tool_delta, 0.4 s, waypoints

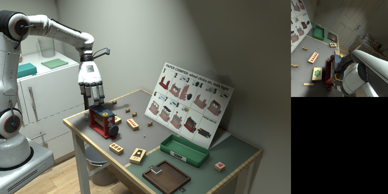R -239 693 1264, 1 100 -1, 30 -1 -95, 32, tips 18 40 176, 35 93 177, 9 93 177, -14 59 81, -32 59 74. Base. Camera 831, 0 47 88, 100 0 0

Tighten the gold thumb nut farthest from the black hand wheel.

R498501482500500500505t503499501i499506501m500502501r500498508l502497509 B500500500
